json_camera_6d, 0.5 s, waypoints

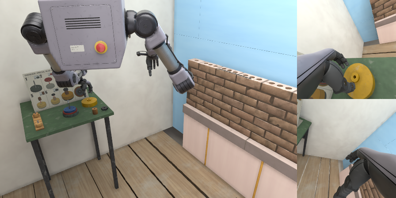R 11 -184 1396, 5 88 47, -2 -47 88, 96, tips 15 -12 123, 26 105 124, 5 106 125, -16 106 122, -40 102 103. L -472 -43 1643, 3 90 44, -31 43 -85, 54, tips 15 -12 124, 24 -81 125, 5 -81 126, -11 -40 66, -27 -37 59. Base. Camera 1607, -4 -90 -44
{"right": {"position": [0.011, -0.184, 1.396], "rotation": [-0.999, 0.054, 0.004, -0.022, -0.474, 0.880], "gripper": 0.096, "thumb": [0.015, -0.012, 0.123], "index": [0.026, 0.105, 0.124], "middle": [0.005, 0.106, 0.125], "ring": [-0.016, 0.106, 0.122], "little": [-0.040, 0.102, 0.103]}, "left": {"position": [-0.472, -0.043, 1.643], "rotation": [0.950, 0.106, -0.293, -0.310, 0.428, -0.849], "gripper": 0.054, "thumb": [0.015, -0.012, 0.124], "index": [0.024, -0.081, 0.125], "middle": [0.005, -0.081, 0.126], "ring": [-0.011, -0.040, 0.066], "little": [-0.027, -0.037, 0.059]}, "base": [0.000, 0.000, 0.000]}

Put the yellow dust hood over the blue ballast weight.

{"right": {"position": [0.011, -0.184, 1.396], "rotation": [-0.999, 0.054, 0.004, -0.022, -0.474, 0.880], "gripper": 0.096, "thumb": [0.015, -0.012, 0.123], "index": [0.026, 0.105, 0.124], "middle": [0.005, 0.106, 0.125], "ring": [-0.016, 0.106, 0.122], "little": [-0.040, 0.102, 0.103]}, "left": {"position": [-0.470, -0.021, 1.655], "rotation": [0.950, 0.106, -0.293, -0.309, 0.428, -0.849], "gripper": 0.048, "thumb": [0.015, -0.014, 0.124], "index": [0.024, -0.080, 0.126], "middle": [0.005, -0.080, 0.126], "ring": [-0.011, -0.040, 0.066], "little": [-0.027, -0.038, 0.059]}, "base": [0.000, 0.000, 0.000]}
